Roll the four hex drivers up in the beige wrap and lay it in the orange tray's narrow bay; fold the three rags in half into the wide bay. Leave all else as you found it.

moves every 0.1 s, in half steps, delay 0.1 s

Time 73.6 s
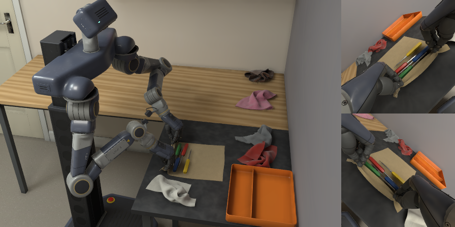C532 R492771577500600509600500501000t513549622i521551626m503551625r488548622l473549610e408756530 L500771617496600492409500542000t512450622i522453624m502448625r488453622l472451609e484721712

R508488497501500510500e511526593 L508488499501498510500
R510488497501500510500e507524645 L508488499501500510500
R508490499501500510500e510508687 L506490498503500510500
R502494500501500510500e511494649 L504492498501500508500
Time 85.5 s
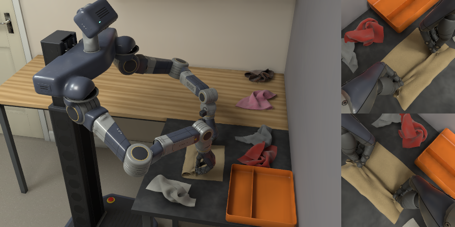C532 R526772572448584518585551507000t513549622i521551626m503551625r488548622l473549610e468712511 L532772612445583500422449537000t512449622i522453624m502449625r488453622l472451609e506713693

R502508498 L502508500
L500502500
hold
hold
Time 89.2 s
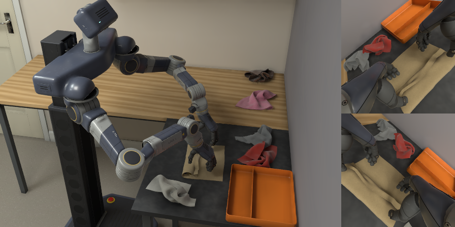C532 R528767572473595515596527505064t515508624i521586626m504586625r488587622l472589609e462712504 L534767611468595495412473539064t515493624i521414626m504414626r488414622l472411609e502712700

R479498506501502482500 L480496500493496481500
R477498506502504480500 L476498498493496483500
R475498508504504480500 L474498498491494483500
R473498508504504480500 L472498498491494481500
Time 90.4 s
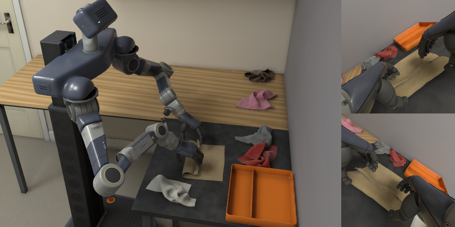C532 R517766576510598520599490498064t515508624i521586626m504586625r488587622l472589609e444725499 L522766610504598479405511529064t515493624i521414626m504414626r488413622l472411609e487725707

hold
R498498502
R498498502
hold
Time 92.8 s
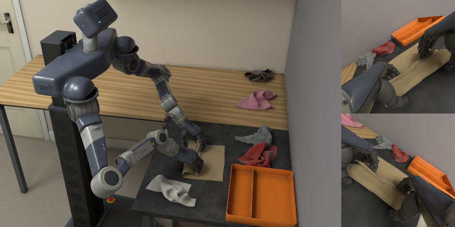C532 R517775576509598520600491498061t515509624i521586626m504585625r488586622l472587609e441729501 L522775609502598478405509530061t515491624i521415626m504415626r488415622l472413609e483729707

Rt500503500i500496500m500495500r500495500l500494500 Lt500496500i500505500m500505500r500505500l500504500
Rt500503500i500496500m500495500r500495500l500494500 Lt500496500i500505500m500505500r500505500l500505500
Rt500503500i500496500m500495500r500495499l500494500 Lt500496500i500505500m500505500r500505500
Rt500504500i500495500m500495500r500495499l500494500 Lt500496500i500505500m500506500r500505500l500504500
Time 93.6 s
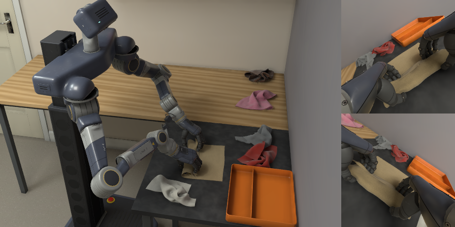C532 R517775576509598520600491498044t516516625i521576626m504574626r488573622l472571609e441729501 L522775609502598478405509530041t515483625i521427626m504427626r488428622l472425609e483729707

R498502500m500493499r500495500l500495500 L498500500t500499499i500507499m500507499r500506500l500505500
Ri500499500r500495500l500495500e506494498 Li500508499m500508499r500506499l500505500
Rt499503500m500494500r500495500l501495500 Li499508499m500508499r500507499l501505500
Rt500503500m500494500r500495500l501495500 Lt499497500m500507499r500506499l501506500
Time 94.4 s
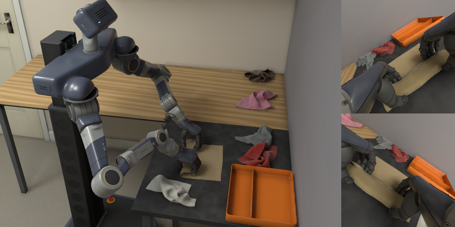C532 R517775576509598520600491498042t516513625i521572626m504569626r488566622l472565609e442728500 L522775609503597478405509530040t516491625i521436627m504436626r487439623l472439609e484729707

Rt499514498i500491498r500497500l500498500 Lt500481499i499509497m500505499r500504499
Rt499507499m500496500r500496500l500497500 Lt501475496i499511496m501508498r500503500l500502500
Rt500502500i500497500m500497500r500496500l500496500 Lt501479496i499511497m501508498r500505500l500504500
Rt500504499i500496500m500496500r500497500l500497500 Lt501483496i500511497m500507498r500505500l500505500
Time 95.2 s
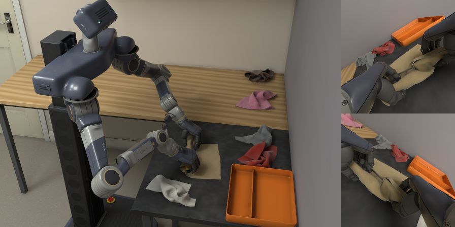C532 R517775576509598519600491498016t516530623i521562625m505561624r488559622l472560609e442728500 L522775609502598478405509529016t517476624i521444626m504446625r487449622l472448610e483729707

Rt500510497i500493498m500495499r500498499l500498500 Lt499485497m500507499
Rt500511497r500497499 Lt499486497
hold
Rt501512497i500493499m500495499l500499500 Li500511497m501506498
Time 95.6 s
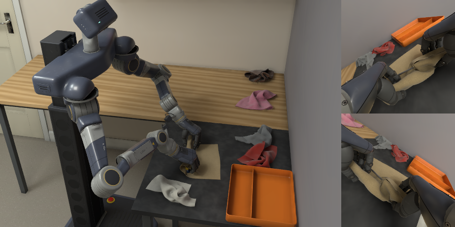C532 R517775576509598519600491498015t516530623i521561624m504559625r487558622l472558609e442728500 L522775609502597478405509529016t517478625i521446626m503448626r487451623l472451610e483729707

Rt501513496i500493498 Lr501502499
Rt500514496i499492498m500494498l500498500 Lt499484497
Rt500517495i499490497r500497499 Lm501506497
Rt501518495m500493498 Lt499481497i498512496m500507497
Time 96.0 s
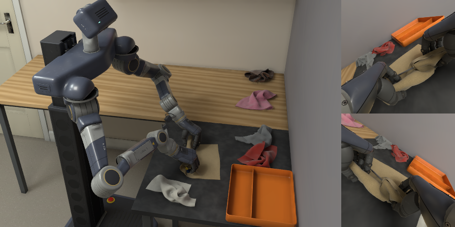C532 R517775576509598519600491498015t516530623i521560625m504559626r487557622l472556609e442728500 L522775609502598478405509529016t517479625i522447627m504449627r487452623l472451610e483729707

Ri500489497 Lt499478496i498513495m500507497
Rt501519494m500492497l500499500 Lt499476495i498514495m501507497
Lt499473493i499515494m501508496
Rt500520494i499487496m501491497l500498500 Lt499470492i499515494m501508496
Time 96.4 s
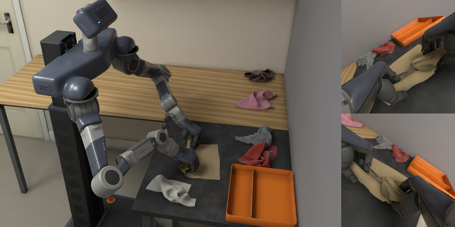C532 R517775576509598519600491498015t517530624i521560626m504558626r487557622l472555609e442728500 L522775609502598478405509529016t518480626i521449626m504451626r488453622l472451610e483729707

Rr501498500l500498500 Lt498469492m501508496
Ri499493497m500497499 Lt498468492
Rt501510497i500492497m500497499l501498500 Lt497467491
Rr500499500
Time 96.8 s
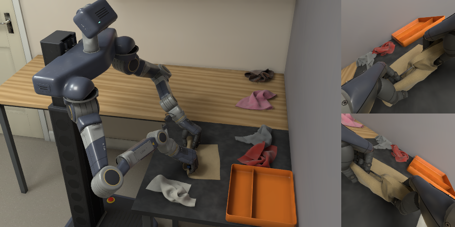C532 R517775576509598519600491498000t516541621i521554624m505551624r488553621l472553609e442728500 L522775609503597478405509529015t520481626i526450626m504452626r488453622l472451610e483729707

Rt501511497i500491497m500497499l500498500
hold
Rt501511496m500496499r500499500
Rt501512496i499490497l500499500
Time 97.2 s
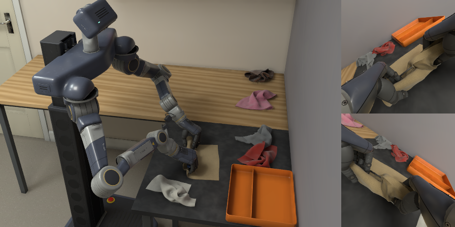C532 R517775576509598520600491498000t516541622i521554625m504551624r488552621l472551609e442728500 L522775609502597478405509529015t520481626i526450626m505452626r488453622l472451610e483729707

hold
Rm500496498r500499499l500498500
Rt502513495i499489496m500495498
hold
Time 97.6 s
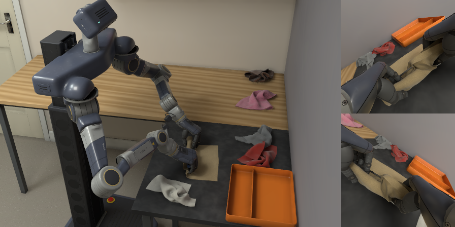C532 R517775576509598520600491498000t515542622i522554625m504550625r488551621l472550609e442728500 L522775609502597478405509529015t520481626i526450626m505452626r488453622l472451610e484729707

Rm501495498 Lt498467491
Ri498489496
hold
Rt501512495
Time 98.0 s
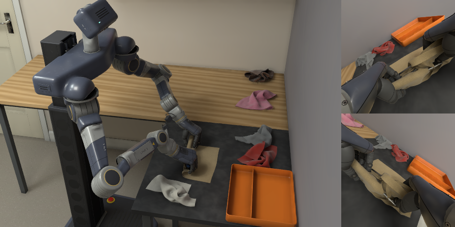C532 R517775576509598520600491498000t516543622i522553625m504548625r488551620l472549609e442728501 L523775609502598478405508529009t517475625i528447627m505453625r488453622l472451610e484729707

Lt500474492
hold
hold
hold
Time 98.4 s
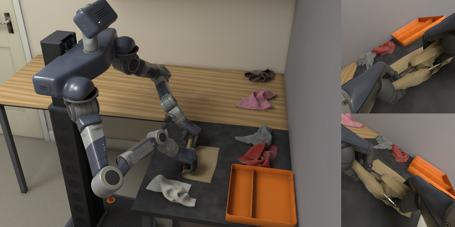C532 R517775576509598520600491498000t516542622i521553626m504548624r488551620l472549609e442728501 L522775609502597478405509529009t517474625i528447627m505454625r488453622l472451610e483729707

hold
hold
hold
hold
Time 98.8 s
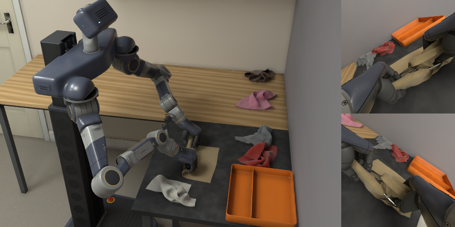C532 R517775576509598520600491498000t516542622i521553626m504548624r488551620l472549609e442728501 L522775609503597478405509529009t517474625i528447627m505454625r488453622l472451610e483729707

hold
hold
hold
hold
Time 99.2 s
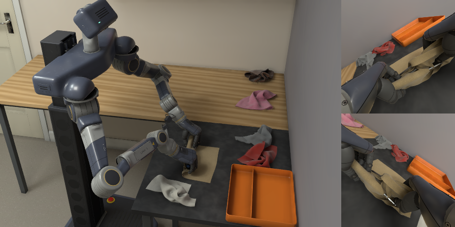C532 R517775576509598520600491498000t516542622i521553626m504548624r488551620l472549609e442728501 L522775609503597478405509529009t517474625i528447627m505454625r488453622l472451610e483729707

hold
hold
hold
hold
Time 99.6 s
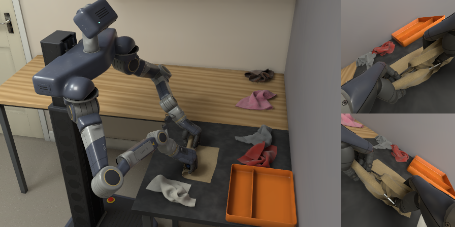C532 R517775576509598520600491498000t516542622i521553626m504548624r488551620l472549609e442728501 L522775609503598478405509529008t517474625i528447627m505455625r488453622l472451610e483729707

hold
Rt501513495
hold
hold
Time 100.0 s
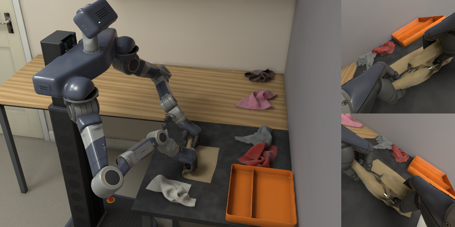C532 R517775576509598520600491498000t516542622i521553626m504548624r488551620l472549609e442728501 L522775609503598478405509529007t516473625i528447626m505456624r488453622l472451610e483729707

hold
Ri499488495m500495498
hold
hold
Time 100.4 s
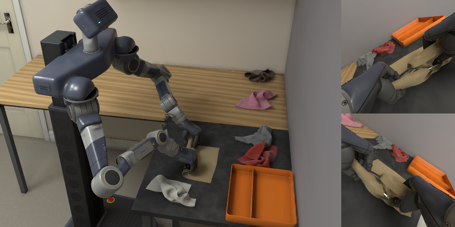C532 R517775576509598520600491498000t516542622i521553626m504548625r488551620l472549609e442728501 L522775609503597478405509529007t516473625i528447626m505456624r488453622l472451610e483729707

hold
hold
hold
hold
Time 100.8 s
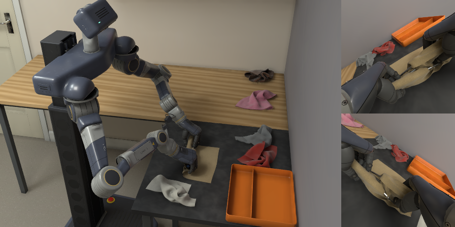C532 R517775576509598520600491498000t516542622i522553626m503548625r488551620l472549609e442728501 L522775609503597478405509529007t516473625i528447626m505456624r488453622l472451610e483729707

hold
hold
hold
hold
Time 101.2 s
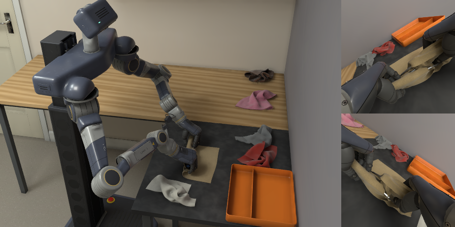C532 R517775576509598520600491498000t516542622i522553626m503548625r488551620l472549609e442728501 L522775609503597478405509529006t516473625i528447626m505456624r488453622l472451610e483729707

Rt501512495i498490496m501497498r500502501l500502500 Lt501477493i492515494m500501499r500499500l500499500
Rt500497501i500504501m500511502r499512503l497511503 Lt499491498i494502499m499487503r499490502l497487503
Rt499473504i501523502m500527503r499531503l497530503 Lt499513501i497481502m499468504r498465502l497471502
Rt499460502i501533500m500537501r500533501l500537499 Lt499526500i499468500m499461501r500458500l500464499
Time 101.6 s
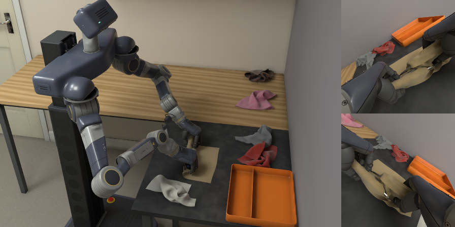C532 R517775576509598519600491498000t516540623i521556626m503554626r487559622l470556612e442728501 L522775609502598478405509529011t516472624i523443627m504448626r487446623l470443612e483729707

Rt499463500i500528499m501527499l502526497 Lt499528500i499465498m500472499r501470498
R498498502t500477498i499518498m501516498r500512498 Lt500516499i498478496m500485498l501486497
Rm500509499r500507499l502509497 Lt500505499i499492497m500491498r501495498l502492497
Rt500500499 Li499499500r500498499
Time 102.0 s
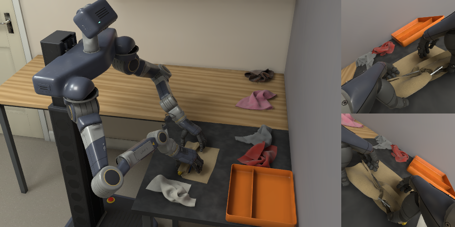C532 R517775576509598519600491498075t515499624i522590626m504588626r487589622l471588610e442728500 L522775609502598478405509530073t515499625i521408625m504412626r487409622l471410609e483729707

Rt500503501
Rt500503501 L498498500
hold
Rt500501500
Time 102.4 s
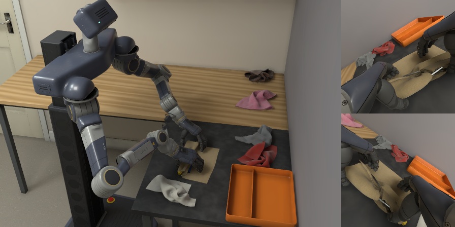C532 R517775576509598519600491498076t515501625i521592626m504592626r488592622l472594608e442728500 L522775609502598478405509530075t515498624i521408626m504408625r487408621l473409608e484729707

R498498500 L498498500
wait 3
R498498502 L498498500
hold
R498498500
R498498500 L498498500
hold
hold
R498498500
hold
R498498500 L498498500
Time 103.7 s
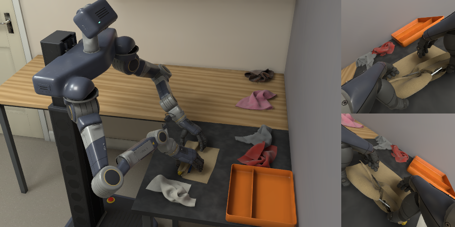C532 R517774576509598520600491498075t515502625i521592626m504592626r488592622l472594608e442728500 L522775609502598478405509530075t515498624i521408626m504408625r487408621l473409608e484729707

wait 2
R498490500 L500490502
R498482500 L500482502502500502500
R498480498500500502500 L498478502
R500480498500500504500 L498478504502500502500e516482501
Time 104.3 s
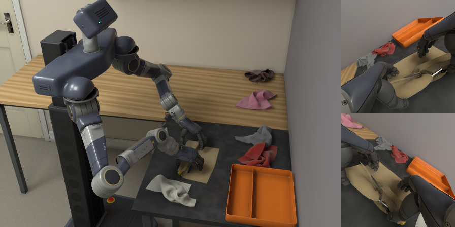C532 R517772576509598520600491498075t515502625i521592626m504592626r488592622l472594608e442727500 L522773609502598478405508530075t515498624i521408626m504408625r487408621l473409608e485728707

R500478496500500504500 L500478504502500504500
R498478496502500504500 L502480504502500504500
R498480494502500506500 L502478506502500506500
R499478492501500508500 L501476508501500508500
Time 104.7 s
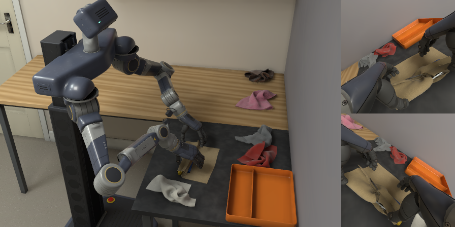C532 R517768575506598520600494498075t515502625i521592626m504592626r488592622l472594608e444724499 L523768610499598480405505530075t515498624i521408626m504408625r487408621l473409608e487724707

R497478490501500510500 L501478510501500510500
R497476490501500512500 L501478510501500512500
R499476488501500514500 L501476512503500512500
R497478488503500514500e513470491 L501476512503500512500
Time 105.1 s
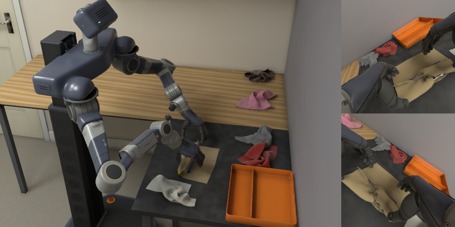C532 R516763573499598521600502498075t515502625i521592626m504592626r488592622l472594608e447719497 L523763612491598481404498530075t515498624i521408626m504408625r487408621l473409608e490720708

R497484492 L501486508501500508500
hold
L498498500
L498498500
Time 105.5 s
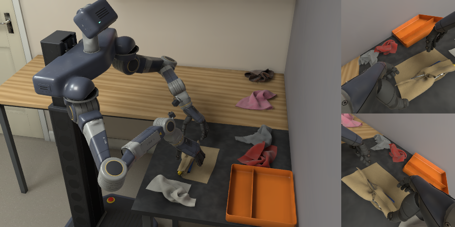C532 R516760572492597522600508498075t515502625i521592625m504592626r488592622l472594608e448715496 L523760614485597482405491529075t515498624i521408626m504408625r487408621l473409608e491717709

hold
hold
hold
R500502500
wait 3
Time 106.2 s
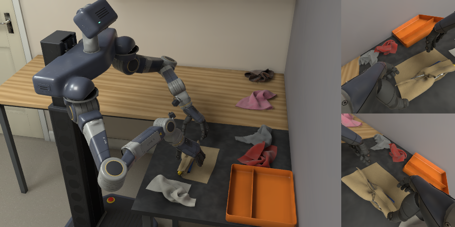C532 R516760572492597522600508498075t515502625i521592625m504592626r488592622l472594608e448716496 L523760614486597482405491529075t515498624i521408626m504408625r487408621l473409608e491717709

R496498498497504510500t500507500i500492500m500492500r500492500l500492502 L502500500502500498500t500490500i500506499m500509500r500509500l500509501
R496500494494506520500t500511500i500488500m500488500r500489500l500489502 L506500500504502496500t500486500i500510499m500512500r500512500l500513501
R498500494492506521500t500511500i500489500m500488500r500489500l500489501 L506502500504502494500t500487500i500510499m500512500r500512500
R498500494492506519500t500510500i500488500m500488500r500488500l500489500 L506502500502502494500t500488500i500513500m500512500r500512500l499509499
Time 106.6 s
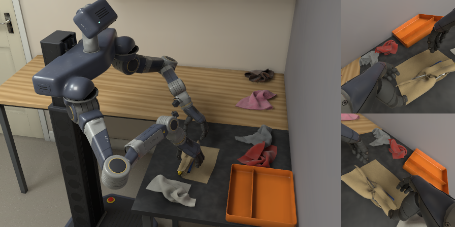C532 R516761571484597520598518495058t515510625i521582626m504583626r488583622l472584610e451714497 L524760614487598484405492530056t515488624i521416625m504417625r487418622l473420610e492717708

R496500494494506520500t500510500i500488500m500487500r500488500l500490500 L504502500502502494500t500490500i500512500m500512500r500512500l500510500
R496502494495506518500t500509500i500487500m500488500r500488500l500489500 L506504500504502494500t500491500i500512500m500511500r500510500l500504500
R496504494495504518500t500510500i500494500m500494500r500494500l500496500 L504504500504502494500t500493500i500504500m500505500r500505500l500504500
R496504494495504518500t500501499m500498499r500496500l500496500 L504504500504502494500t500498500i500504500m500503500r500503500
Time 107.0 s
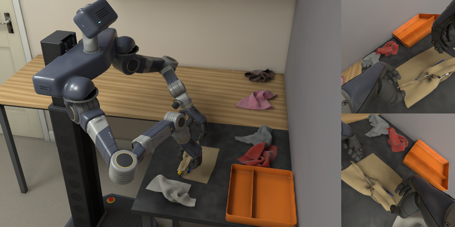C532 R515761569471594516594531489031t515521625i521567626m504568626r488569622l472571610e457711500 L526761614491599487405495531030t515476624i521431625m504432625r487431622l473428609e493716708

R496504496495504516500t500507498i500495499m500496499 L504504500i500500501m501500500
R496504496495504514500t500502500i500499500m500499500 L504504500502500496500t500497499i500502500m500502500l500501500e506494496
R496504496497504512500t500508499i500496499m500498500 L504506500502500496500t500498500m500501500
R496504496497504512500t499500501i500501500m500501500 L502506500502502496500t500495499i500504499m500501500
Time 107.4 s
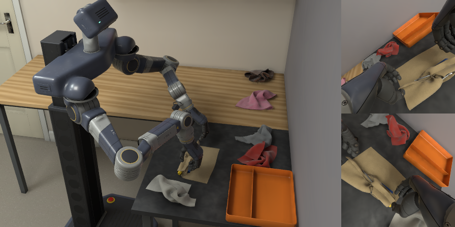C532 R514762568460591514590542485023t516527624i521564625m504565625r488566622l472569610e461709502 L527763614494599489405498532025t515473624i521433625m504433625r487433622l472431609e494716707

R496506496497504510500t500503500i500498500m500499500 L502506500502502496500t500500501i500501500
R496506498497502508500t500499500i500502500m500501500e512492507 L502506500t500496499i500502500m500502500
R496506498497502508500 L500506500502500498500t500502500i500499500m500500501
R498506498498502506500t500499500i500502500 L500506500t500502500m500499500
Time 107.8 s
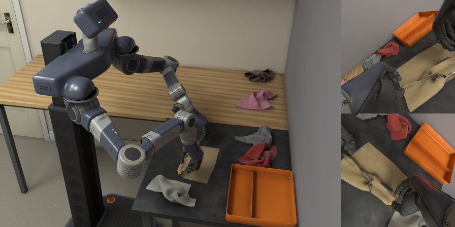C532 R514763567454588513586548482020t515529624i521564625m504565625r488566622l472568610e464708504 L528764615496599491405499533020t515470624i521435625m504435625r487433622l472431609e494716707

R498506498 L500508500m500499500
R496506500500500502500 L498508500500500498500
R496506500 L498508500
R496508500 L498508500
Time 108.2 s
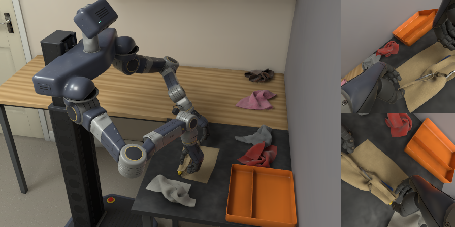C532 R513765567451586513584550481022t515528624i521565625m504566625r488566622l472568610e464708505 L529766615497600491406500533024t515473624i521434625m504434625r487433622l472431609e494717706

R496510500 L498508500
R496510500 L498510500
R496510500 L498512500
R496512500 L498512500
